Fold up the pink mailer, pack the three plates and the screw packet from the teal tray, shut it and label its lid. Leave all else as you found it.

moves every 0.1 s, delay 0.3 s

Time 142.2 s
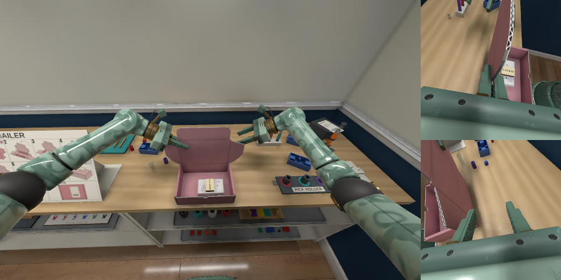C543 R528610364419557514517500599054e587587286 L474605345582558503503500400003e394573281 E498543

R500499489500497500500
R499499479501494500500
R500500476501492500500
R499500476500491500500
R498500476500490500500
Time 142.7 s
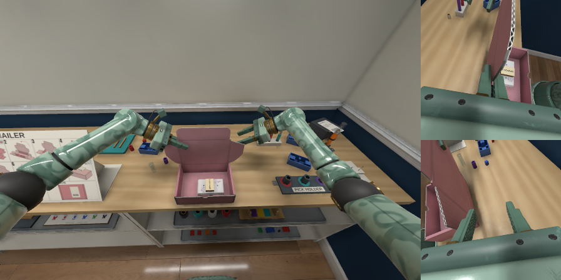C543 R528610363419557513516500599054e588587285 L474604345582558503503500400003e394573281 E498543

R496500476500491500500
R493500478500494500500
R489500481499496500500
R484500485
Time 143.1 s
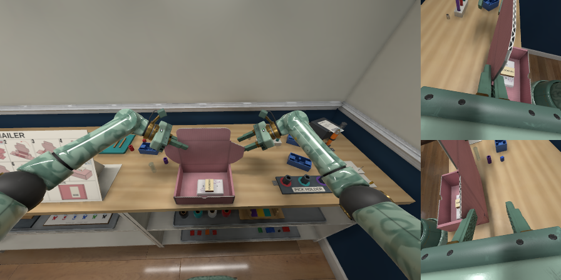C543 R527610352418557503503499600054e592589282 L474604345582558501502500400003e394573281 E498543

R480500489500499500497
R478500492
R477500495500499500488
R477499500
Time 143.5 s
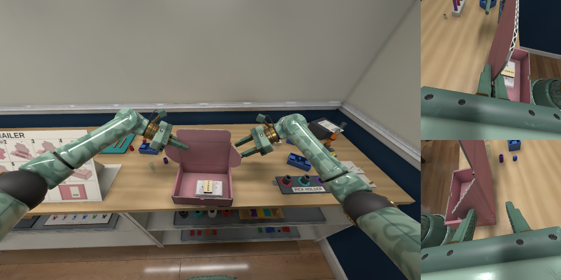C543 R523610345418557498497499600053e593591279 L474604345582558500500500400003e395573282 E498543

R479499505500498501473
R483500509500494501500
R484500508500491500492
R489499505500494500500
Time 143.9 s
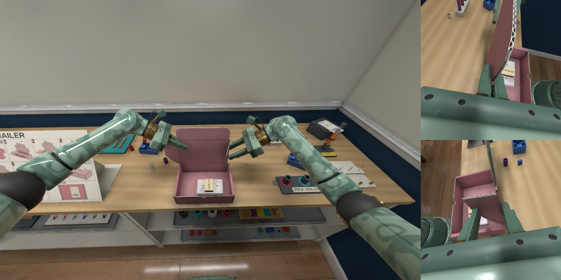C543 R514610343418558497496499600041e589593280 L474604346582558503503500400003e394573281 E498543

R495499501500498500495
R499499500500500500491
hold
hold
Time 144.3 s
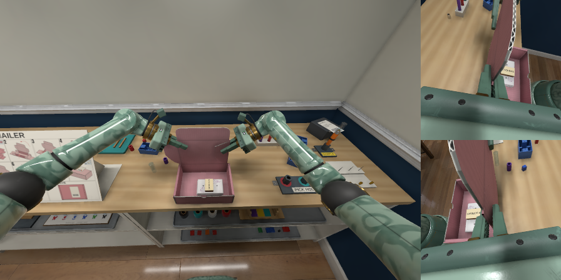C543 R508610346419557489487499599008e582590286 L474604345582558503503500400003e394573281 E498543

L501499500500499500527
hold
L501500499
hold
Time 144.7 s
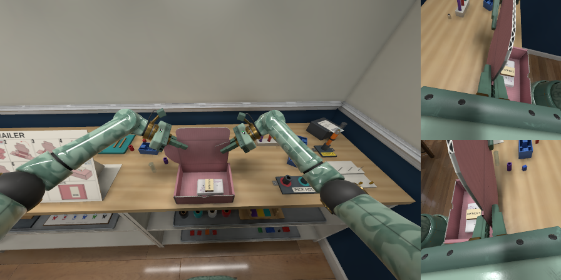C543 R508610346419558489487500599007e582590286 L474604345582558503503500400003e394573281 E498543

L497497499500500500508
L481482499
L465467499500499500509
L459469499501491500500
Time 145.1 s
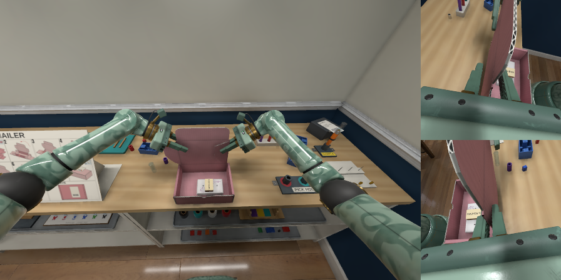C543 R507610346419557489487499599007e581590286 L474604345582558503504500400038e394573281 E498543

L461479502501482500508
L467489507501477499500
L474497515501478499500
L487509528501489500500
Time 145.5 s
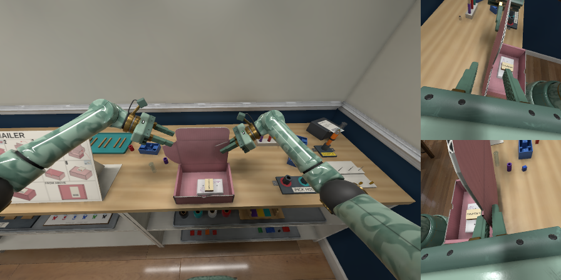C543 R508610346419557489487499599007e581590286 L461594345581558509510501401047e385568276 E498543

L499521538501501500500
L505538531500509500500
L506548515500513501500e534516523
L503533495500512501500
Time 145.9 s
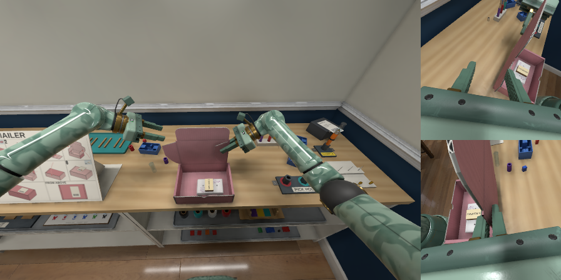C543 R508610346419557490487499599007e582590287 L450594355576557531536502407055e379567270 E498543

L501512481501510500500
L500502476501509501500
L501500475500509501500
L503500476500509500500
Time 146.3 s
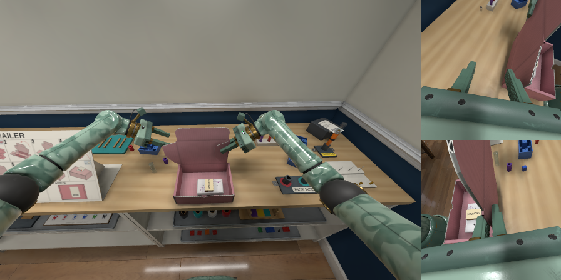C543 R508610346419557489487500599007e581590286 L452609360580557519521502402055e392573279 E498543

L505500477500509500500
L510500479500506500500
L514500482
L518500486499501500500
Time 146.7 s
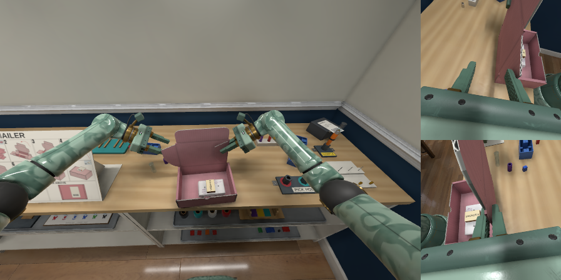C543 R507610346419557489486499599007e581590286 L453610348581558507507503400054e388574275 E498543

L522500491499501500497
L524499495
L524499497500500499486
L522499501
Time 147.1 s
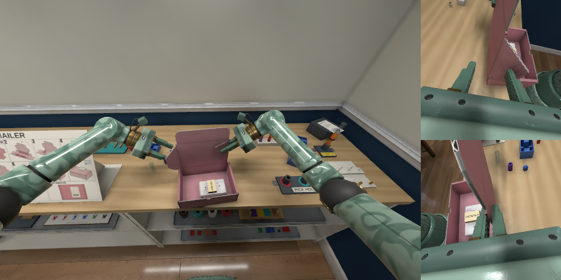C543 R508610346419558488486499599007e581589287 L458610342581558503502502400055e386575273 E498543

L521500506500502500473e514499514
L519499510500506500500
L516499511500508500492
L510499507500506500500
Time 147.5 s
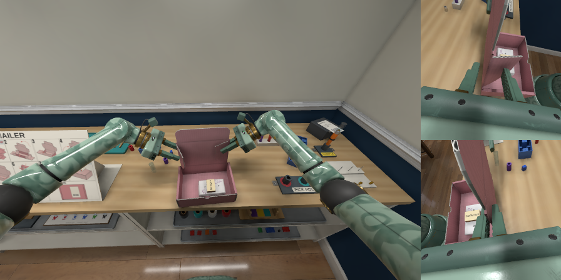C543 R508610346419558490487499599007e582590287 L468610341582558502501502400028e389577275 E498543

hold
L502499500501500499497
hold
hold
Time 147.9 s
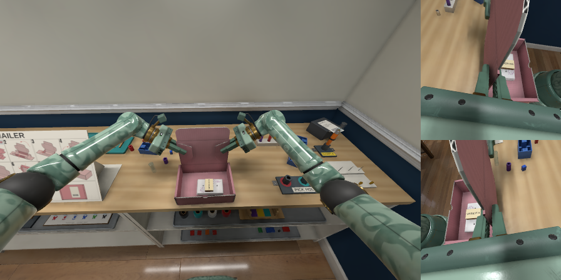C543 R508610346419557490487499599007e581590286 L472610344581558494492502400009e397575282 E498543

L502499501500500500500
hold
hold
hold
R497501490512498502507 L502501491512499499500
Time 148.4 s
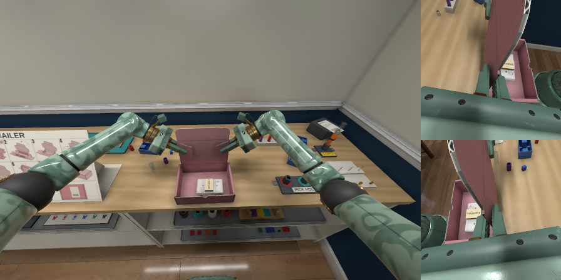C543 R508610346419558490487499599007e582590286 L472610345581558495492502400007e397575282 E498543

R496503481524498504500e510530467 L502503482523498498500
R496506475528498505500 L502505476527499498500
R496508477528498504500 L502507478528501498500
R497511479528498504500 L503510481529502498500
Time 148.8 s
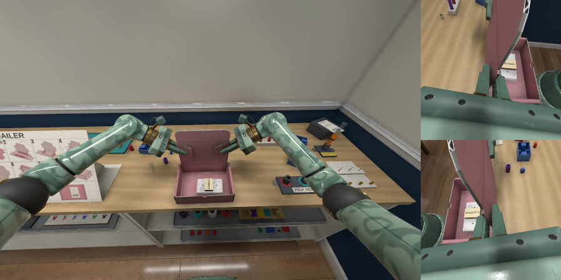C543 R508610344418557496486487598007e583592284 L472611342582558503493514401007e394576279 E498543

R498513480527498504500 L503512482528502498500
R498515481527498503500 L503514482528501499500
R498516484526498502500 L502514485526500500500
R498510490517499501500e489514472 L502509491516500500500
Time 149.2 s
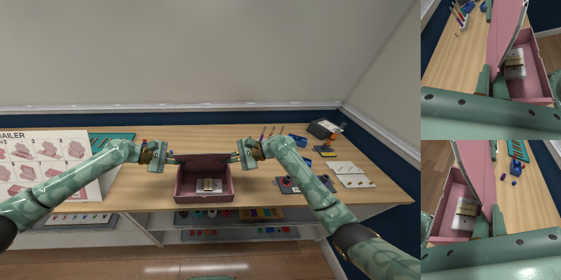C543 R508614335414548517487447584007e586606266 L472614333583550524493553416007e385584263 E498543

L502503497506500500500
R498502499
hold
R498501498500500499519
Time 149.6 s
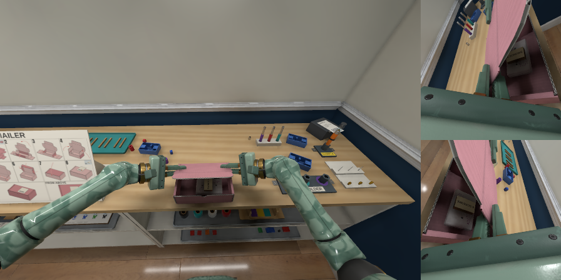C543 R508618330413539530488424564007e584614249 L473619328583540537492576435007e383592251 E498543

R500500498
R506497496500499500521
R525486492498499500500
R540477489495501500500
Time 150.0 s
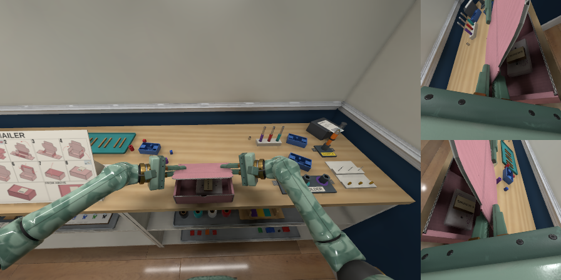C543 R508618329413540530487424564023e583614249 L473619328583540538492576436007e383592250 E498543

R532479491488506502500
R516486496480512504494 L500501500501500500500
R506491500474516504500e510493503 L500503498505500500500
R503494501472517504491 L500506496509500501500
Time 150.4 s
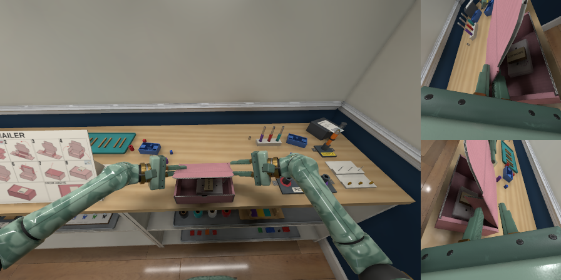C543 R520612326413541529488428568029e593611247 L473619328584540538493576435007e383592250 E498543

R501494501472517505500 L500508495510500501500
R501494501472518505497 L500507496509500501500
R501494501471518504500 L500505498506500501500
R501494500471518504496e506491513
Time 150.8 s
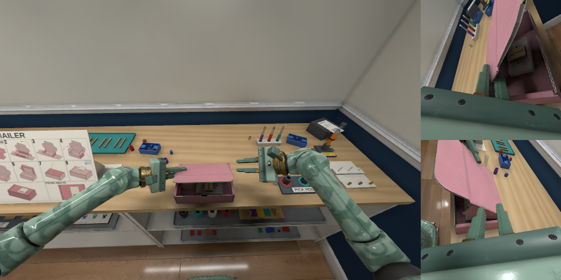C543 R522609326418547531511460591020e599607248 L473620327583537541492581443007e383594248 E498543

R500494500472518505500 L500501500
R500494500472517505497
R500494500472517505500
R500494500471518505500
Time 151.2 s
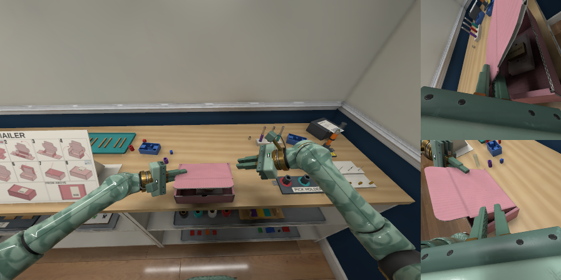C543 R523606326422555530538502593013e603603253 L473622326583534543492585449007e384596245 E498543

R499494500471518505500
R498495499472518505496e502490514
R498495498472518504500e501491513
R498495498472517504495
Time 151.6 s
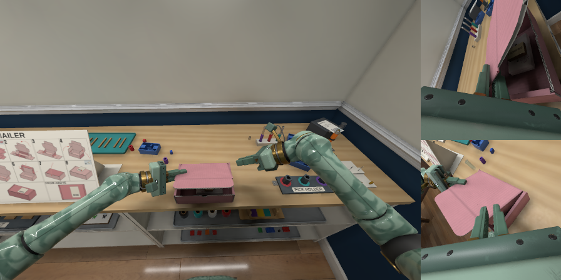C543 R522604326425562524558542570010e605597260 L473622326583534543492585449007e384596245 E498543

R497496499472517505500
R493496498473517504500
R480495494481511499500
R465495490491504493500
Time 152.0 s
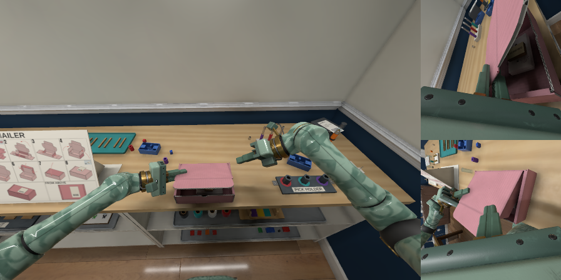C543 R521602326427566516568568529000e606592266 L474622326583534543492585448007e384596245 E498543

R453497486496500490500e467496533
R446500484498498489500e457497535
R445502484498498489500e452494535
R445503483498498489500e449491532
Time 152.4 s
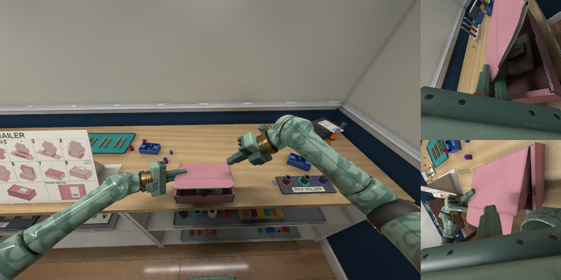C543 R510600322432573509573568502000e602588275 L473622326583534543492585448007e384596245 E498543

R447506478499499492500e451495522
R453510475500499496500e458502510
R472513477500500498500e476508499
R492515482e495512492
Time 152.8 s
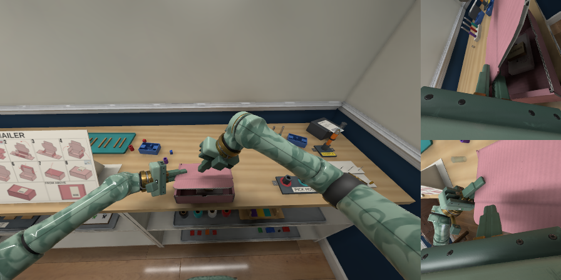C543 R485601314445583504583555503000e581586289 L474622326583534543492585448007e384596245 E498543

R501517488501501501500
R502520492503502501500
R501521496505503500500
R501523500506504500500
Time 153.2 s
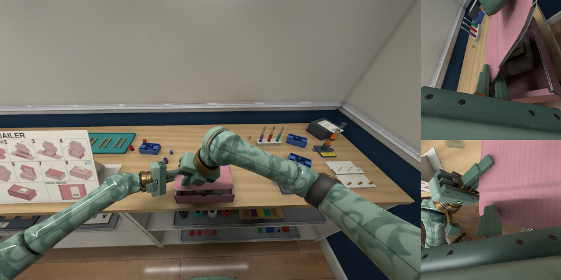C543 R475608306447585505585553503000e570588291 L474622326583535543491585448007e384596245 E498543

R501523505507504500500
R502523510507504500500
R502520516506504499500
R501517518505504499500
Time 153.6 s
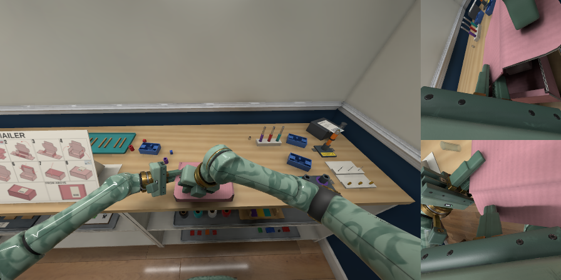C543 R475615304447584513584554503000e571595285 L473623326583534544491586449008e385596245 E498543

R501510513
hold
R502500503501501500500
L500500497
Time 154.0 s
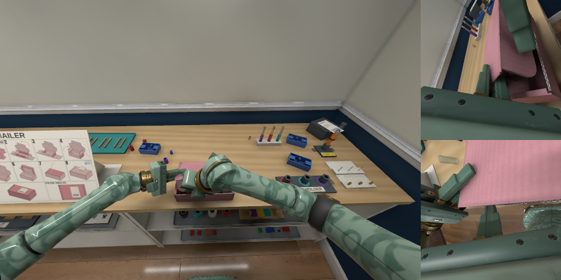C543 R475623310448582523585553503000e572599281 L473622327583534544492586449007e385596245 E498543

hold
R501500503
R500502507
R500504510501502500500
